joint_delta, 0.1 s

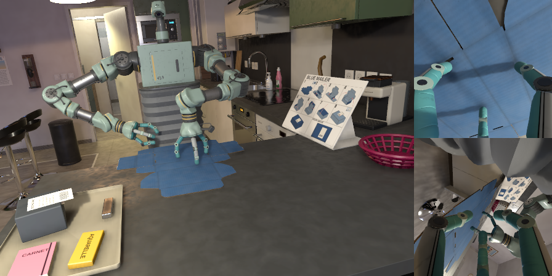R joints 28 73 -87 133 -111 -7 158, 273 -124 61, 33 88 -34, 24 27 93, 44, tips 0 -30 147, 26 15 147, -26 15 147. L joints 69 15 -84 87 -146 107 37, 501 26 20, 2 0 -100, 100 -1 2, 125, tips 0 71 147, 60 -35 146, -61 -35 146. Torso joints 479. Base. Camera 1639 -141 451, -94 19 -30, 22 97 -9

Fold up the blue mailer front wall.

R541462406461462412596501i500500500m500500500 L493500498497497493501500t500500500i500500500m500500500 B500500500
